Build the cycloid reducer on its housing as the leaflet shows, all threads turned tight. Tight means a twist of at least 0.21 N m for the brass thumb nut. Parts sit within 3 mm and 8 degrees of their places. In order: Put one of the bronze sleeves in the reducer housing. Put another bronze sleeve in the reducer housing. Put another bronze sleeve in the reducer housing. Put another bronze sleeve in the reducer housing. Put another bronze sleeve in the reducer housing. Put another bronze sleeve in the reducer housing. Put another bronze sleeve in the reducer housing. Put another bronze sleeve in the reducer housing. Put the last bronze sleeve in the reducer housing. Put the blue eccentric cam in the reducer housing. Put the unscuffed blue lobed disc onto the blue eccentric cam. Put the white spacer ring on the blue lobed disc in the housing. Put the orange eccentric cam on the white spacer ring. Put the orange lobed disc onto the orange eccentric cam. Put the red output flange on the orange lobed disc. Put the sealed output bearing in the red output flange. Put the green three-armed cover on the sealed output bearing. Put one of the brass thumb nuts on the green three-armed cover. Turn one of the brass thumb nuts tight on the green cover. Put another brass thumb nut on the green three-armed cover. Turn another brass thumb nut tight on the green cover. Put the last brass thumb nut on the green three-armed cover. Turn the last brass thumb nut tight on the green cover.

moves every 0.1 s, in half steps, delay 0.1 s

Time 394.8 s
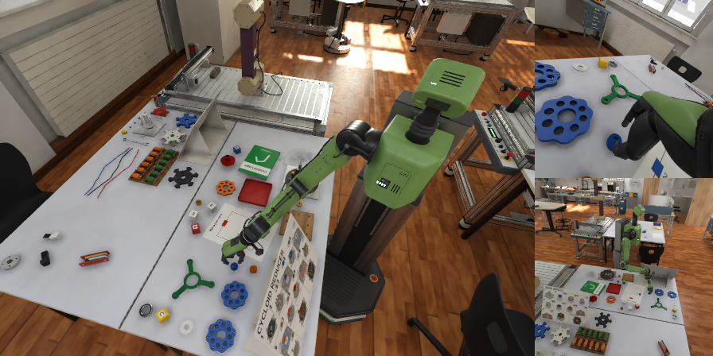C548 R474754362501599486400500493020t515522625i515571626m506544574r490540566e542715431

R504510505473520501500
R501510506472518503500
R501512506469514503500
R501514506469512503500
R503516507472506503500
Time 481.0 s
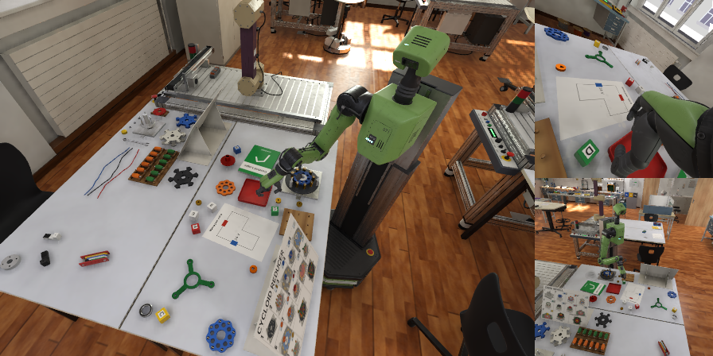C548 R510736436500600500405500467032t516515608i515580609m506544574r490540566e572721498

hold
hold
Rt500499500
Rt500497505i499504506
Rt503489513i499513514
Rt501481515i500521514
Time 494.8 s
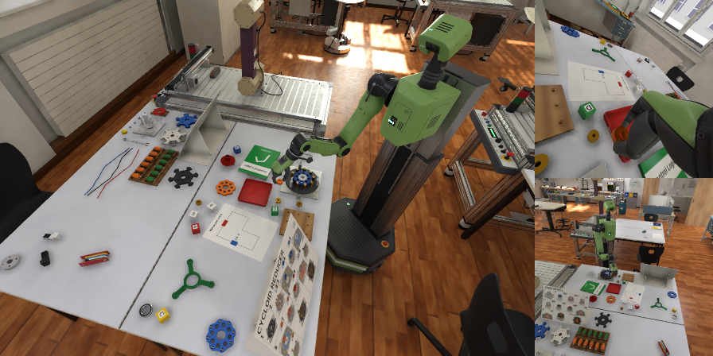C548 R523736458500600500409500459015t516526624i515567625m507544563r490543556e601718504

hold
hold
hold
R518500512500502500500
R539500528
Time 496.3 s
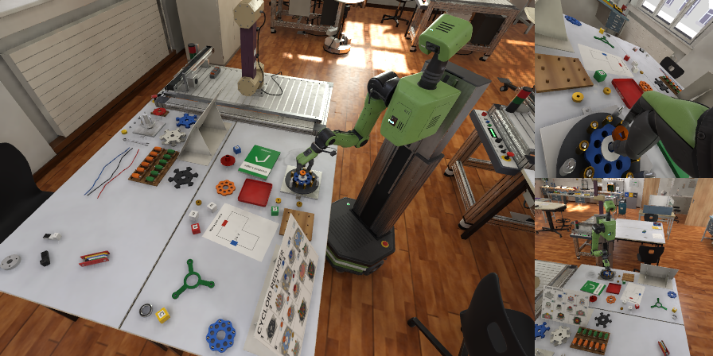C548 R555744482500600500406500466015t517527624i515568625m507545563r490543556e633723530

hold
hold
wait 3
R498502499t500511497i502488497
hold
R500500500
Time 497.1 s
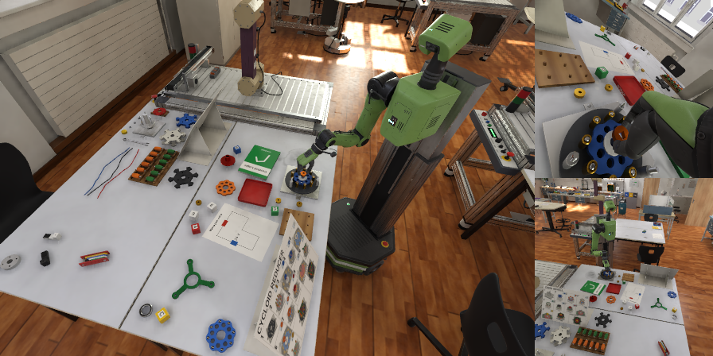C548 R555746482501600500406501466015t517527624i515568625m507545563r490543556e634723531

hold
hold
R502504501
R503508502497502501500
R503516502
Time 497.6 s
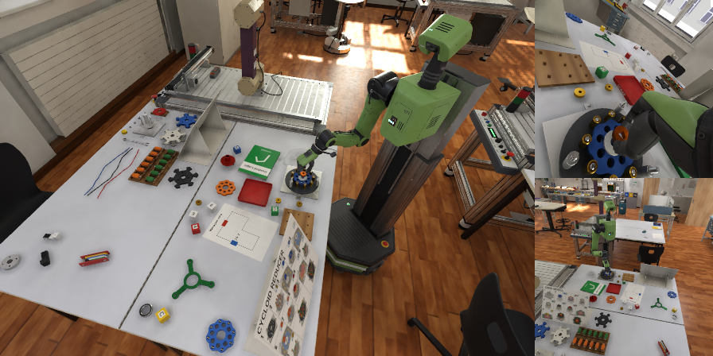C548 R556747482501600500406501467015t516526624i515568625m507545563r490543556e634723531

R502522501
R500524500
R500524500
hold
R501504498
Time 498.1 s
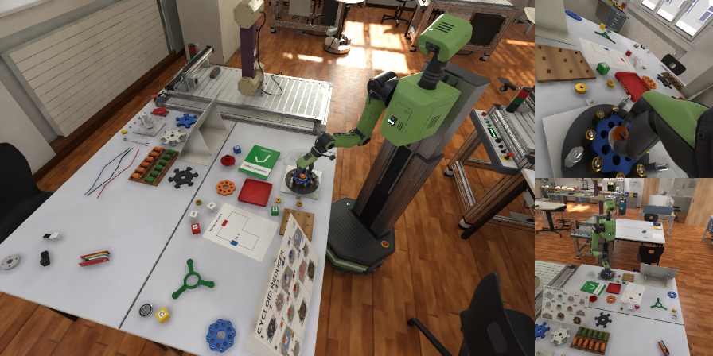C548 R556752482501600499406500467015t516526624i515568625m507545563r490543556e636723532

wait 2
Rt501508498i501491498
R502500501t500503500i500497500
R500498500t500499500i500501500
R497484501t500499500i500501500
R487470501500504500500
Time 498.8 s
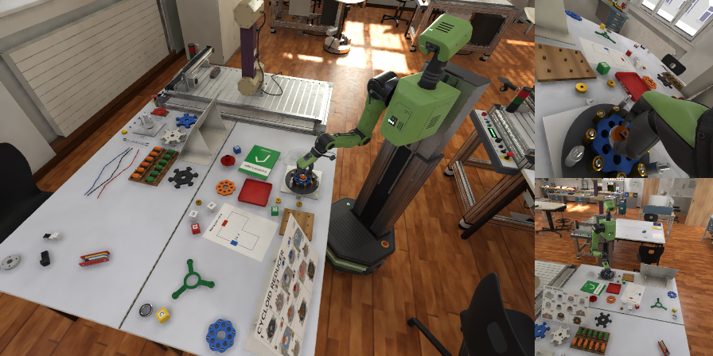C548 R556752482501600499406500467017t515526624i515569626m507545563r490543556e636723533

R458462508500514500500
R427462516500522500500
R407466520502528501500t500499500m500499505r500498504
R401466523502530501500m500499506r500497506
R398466524502530501500m500500506r500497507
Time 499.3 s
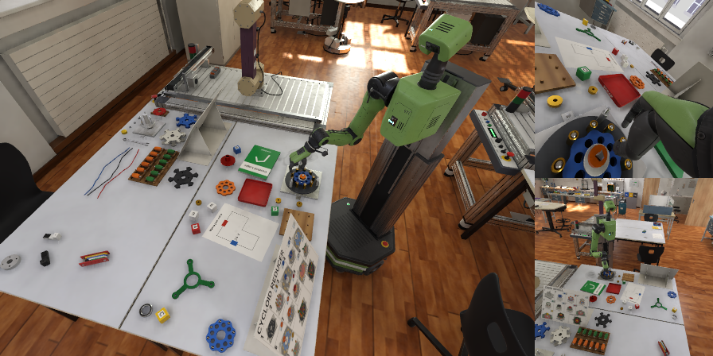C548 R543744485500600499402500480018t515525624i515570626m507545564r490543557e622722532

R402468524502528501500m500500506r500499506
R414474522502522501500m500499505r500500504
R435480519502516501500
R463488512r500500501
R487496506500504500500m499500501r500500501
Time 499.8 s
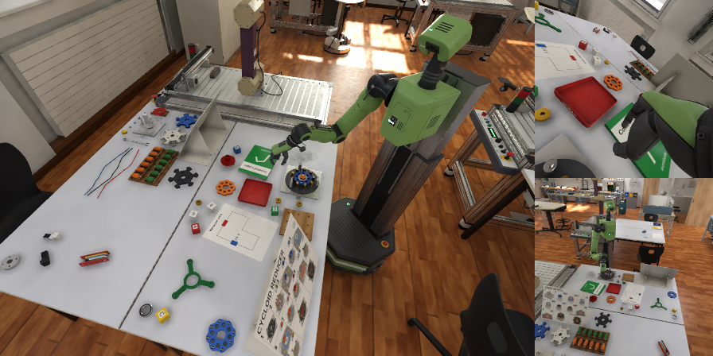C548 R520737490500600500400500502018t515524624i515570626m507543573r490540565e600717530

hold
hold
Rm500500501
B509500503
B524500508
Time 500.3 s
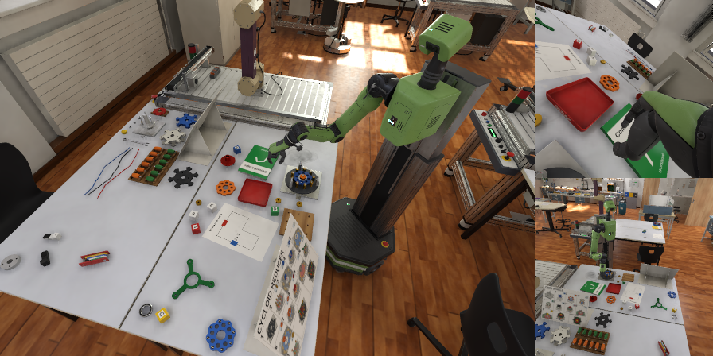C548 R519736491500600500400500504018t515524624i515570626m506543574r490540566e599717530

B541501514
B551501518
B555501518
B552501516
B543501514
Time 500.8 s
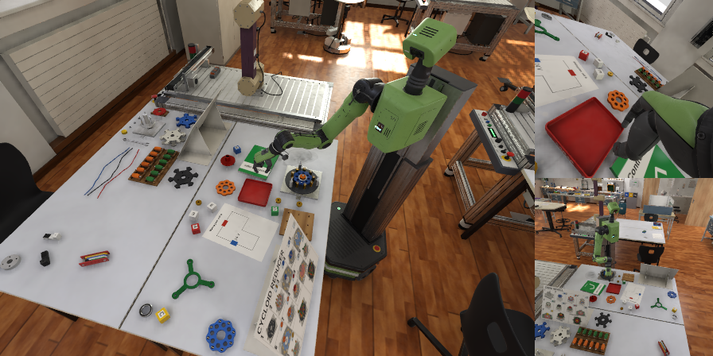C548 R499737472500600500400500499018t515524624i515570626m506543574r490540566e580717517

B528500509
hold
hold
R507494504
hold
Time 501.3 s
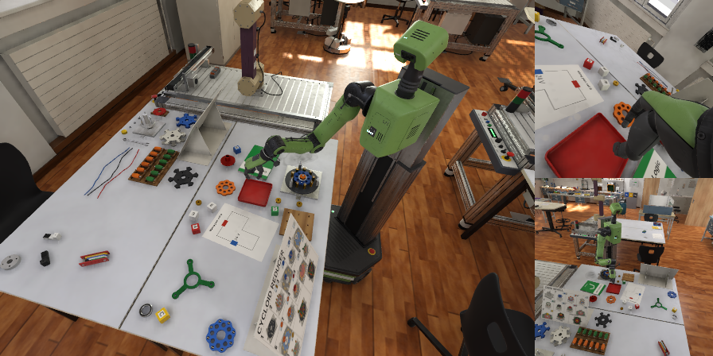C548 R491736463500600500400500496018t515524624i515570626m506543574r490540566e568717508

hold
hold
hold
R483506503500504500500t500498501i500502500
R460516507500506500500t500491501i500509500
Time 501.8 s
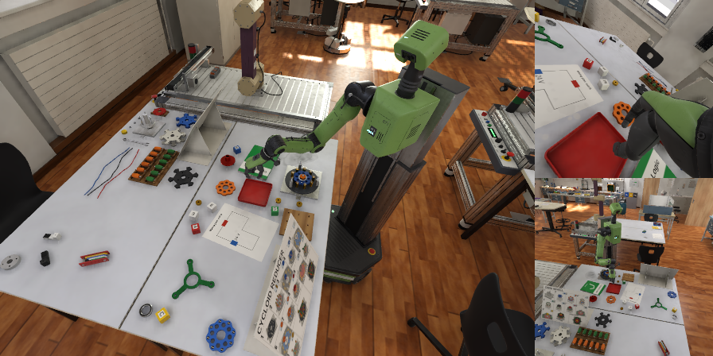C548 R491736464500600500400500497018t515524624i515570626m506543574r490540566e568717509

R434526509500510500500t500492500i500508500
R417530512500510500500
R411534515500510500500
R410536517499508502500
R410538517501506503500
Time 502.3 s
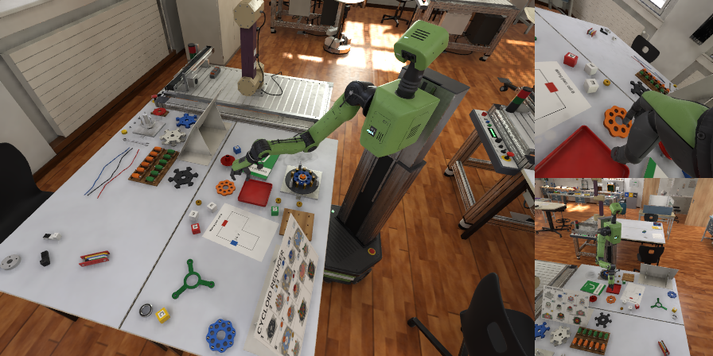C548 R472744466501600500400501505030t515516624i515578626m506543574r490540566e559712505

R412536516501504503500
R428534515
R449530512
R473518508
hold
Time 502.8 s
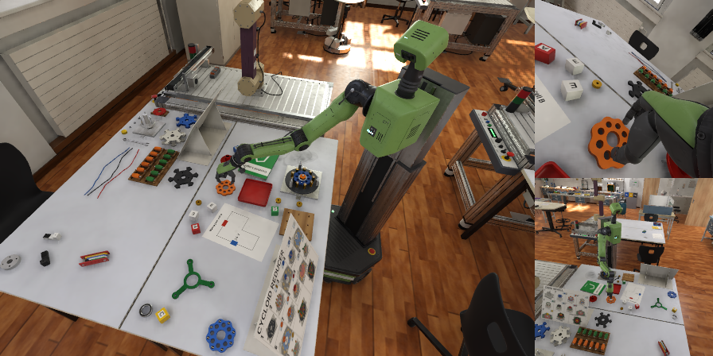C548 R454753469500600500400500508030t515516624i515578626m506543574r490540566e547705498

hold
hold
R497524501
R497546501497498501500
R498554499
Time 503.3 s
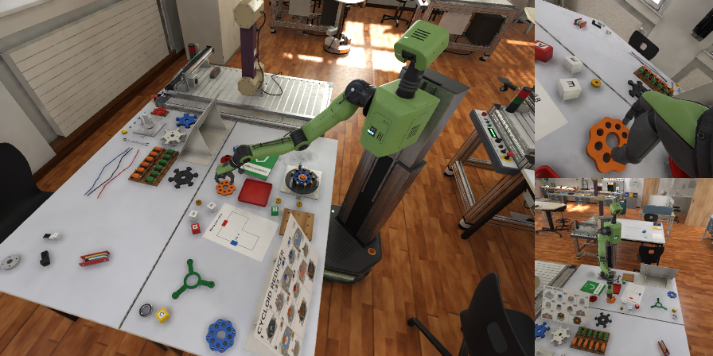C548 R454756470500600500400500507030t515516624i515578626m506543574r490540566e546704498

R500542500500496500500
R500522500
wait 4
Ri500495500
R500502500
Ri500495500
Rt500506500i500496499m500500499
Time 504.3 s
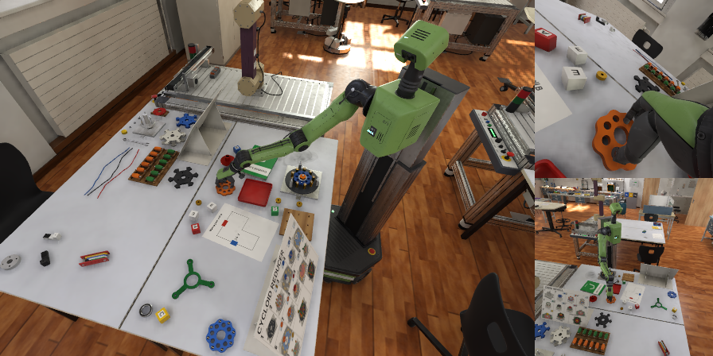C548 R453763469500600499400500505030t515515624i515576626m506543574r490540566e546704496

Rt501512499i501491498m500500497r500500497
Rt501517497i501486497
R503490499t501516498m500500497r500500497
R505470496500502500500m500500497r500500497
R517446482499500502500i502485498m500500497r500500497
R537430462499494502500m500500497
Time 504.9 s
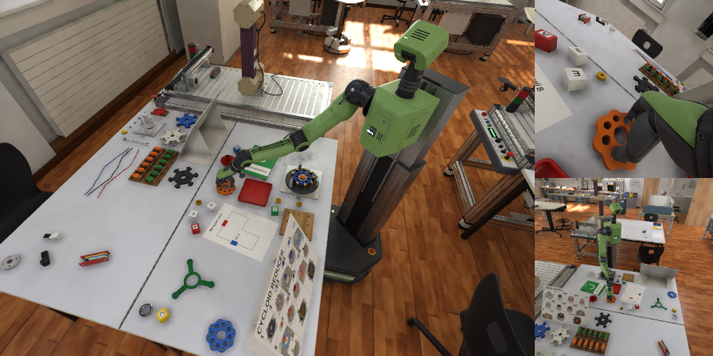C548 R454761469500600499400500506027t515517624i514576625m506543570r490540563e547704497

R558430442500486500500m500500497r500500497
R568438430501480498500
R575450423501474498500m500500497r500501497
R577460419500470500500
R579464418500468500500m500500497r500501498
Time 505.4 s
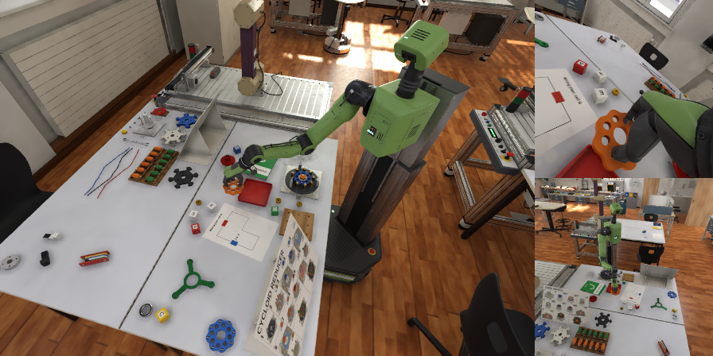C548 R468745456500600499400500493027t515517625i515575626m506543566r490541558e555710496

R581468417501466498500
R576472421501466498500
R564480432500470500500t500515497m500502499r500501499
R543486454500480500500
R520494477
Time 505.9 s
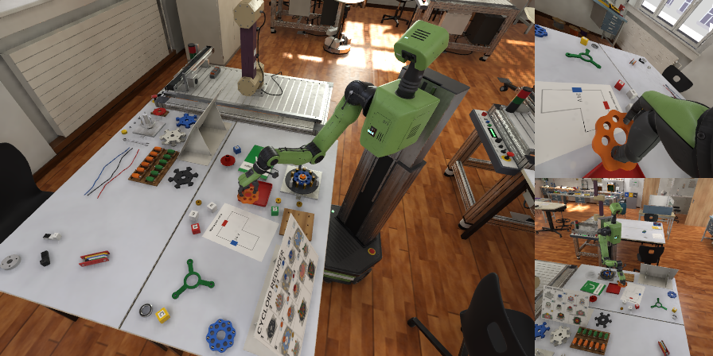C548 R487737437500600499406499465027t515517625i515575626m506544563r490542556e565716486

hold
hold
R501500498500500500500
B497500503
B487500510
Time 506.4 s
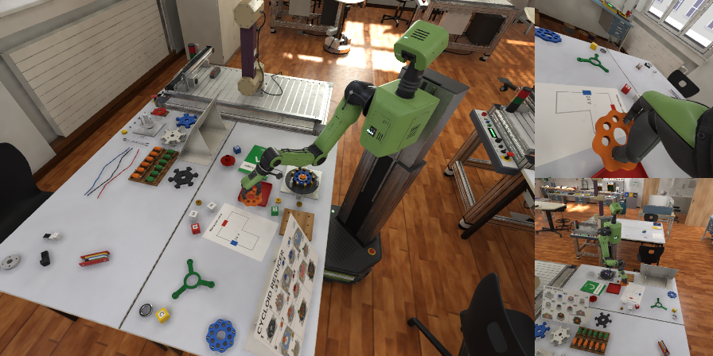C548 R489736434500600499408500461028t514517624i515575626m506545563r490543556e567716484

B472500520
B458499528
R508494503 B447499535
R504496501 B440498541
B437498544
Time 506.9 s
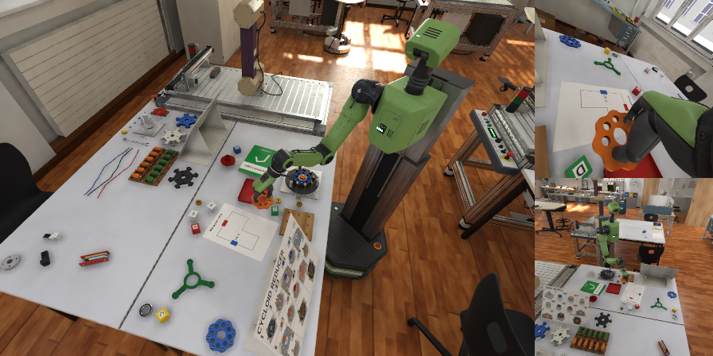C548 R506737431500600499412500453028t514517624i515575626m506545563r490543556e579716487

R501498498500500500500 B438498545
B443498541
Rt502515497 B453499535
R498502499 B465499525
B480500515
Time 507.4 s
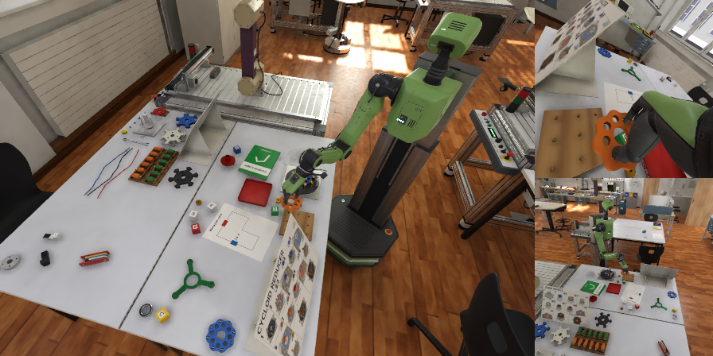C548 R538736430500600499420499441028t514517624i515575626m506545563r490543556e601716496

R494504498 B491500502
B493500486
B485500468
R502496504 B476501451
R506494509 B470502437
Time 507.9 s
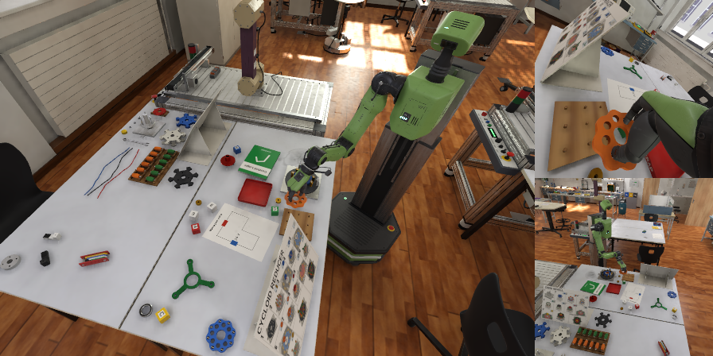C548 R541737437501600500419500442028t515517624i515576626m506545563r490543556e606716503

B467502430
B467502430
B469502435
B473502444
B480501460
